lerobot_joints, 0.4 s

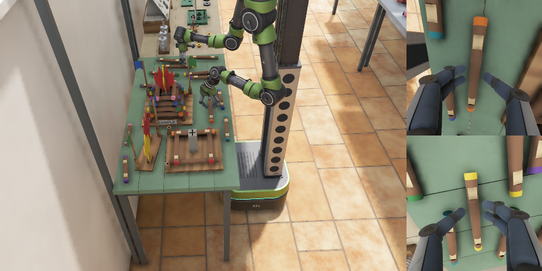R joints 21 4 90 -33 -83 -105, 457 -419 873, 2 9 -100, 9 99 10, 30, tips 0 -25 146, 12 23 146, -12 23 147. L joints -44 -23 115 -25 -67 -131, 296 63 873, -10 0 -100, 100 1 -10, 30, tips 0 24 145, 12 -23 146, -12 -23 147. Torso joints 748. Base. Camera 325 1640 2203, 1 -71 -71, -100 3 -4
{"right_j1.pos": 21.5, "right_j2.pos": 3.8, "right_j3.pos": 89.9, "right_j4.pos": -33.0, "right_j5.pos": -83.4, "right_j6.pos": -105.5, "right_grip.pos": 24, "right_thumb_x.pos": 0.0, "right_thumb_y.pos": -24.6, "right_thumb_z.pos": 145.8, "right_index_x.pos": 11.5, "right_index_y.pos": 22.7, "right_index_z.pos": 146.3, "right_middle_x.pos": -11.5, "right_middle_y.pos": 22.7, "right_middle_z.pos": 146.7, "left_j1.pos": -43.5, "left_j2.pos": -23.5, "left_j3.pos": 115.1, "left_j4.pos": -25.0, "left_j5.pos": -67.2, "left_j6.pos": -131.2, "left_grip.pos": 24, "left_thumb_x.pos": 0.0, "left_thumb_y.pos": 24.3, "left_thumb_z.pos": 145.5, "left_index_x.pos": 11.5, "left_index_y.pos": -23.1, "left_index_z.pos": 146.5, "left_middle_x.pos": -11.5, "left_middle_y.pos": -23.1, "left_middle_z.pos": 146.6, "t1.pos": 747.7, "forward.pos": 0.0, "left.pos": 0.0, "turn_left.pos": 0.0}

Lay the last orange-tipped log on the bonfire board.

{"right_j1.pos": 21.5, "right_j2.pos": 3.8, "right_j3.pos": 89.9, "right_j4.pos": -33.0, "right_j5.pos": -83.4, "right_j6.pos": -105.5, "right_grip.pos": 24, "right_thumb_x.pos": 0.0, "right_thumb_y.pos": -24.5, "right_thumb_z.pos": 145.9, "right_index_x.pos": 11.5, "right_index_y.pos": 22.8, "right_index_z.pos": 146.2, "right_middle_x.pos": -11.5, "right_middle_y.pos": 22.8, "right_middle_z.pos": 146.6, "left_j1.pos": -43.1, "left_j2.pos": -22.4, "left_j3.pos": 109.4, "left_j4.pos": -25.0, "left_j5.pos": -63.3, "left_j6.pos": -130.3, "left_grip.pos": 24, "left_thumb_x.pos": 0.0, "left_thumb_y.pos": 23.8, "left_thumb_z.pos": 145.7, "left_index_x.pos": 11.5, "left_index_y.pos": -23.2, "left_index_z.pos": 146.4, "left_middle_x.pos": -11.5, "left_middle_y.pos": -23.2, "left_middle_z.pos": 146.6, "t1.pos": 747.7, "forward.pos": 0.0, "left.pos": 0.0, "turn_left.pos": 0.0}
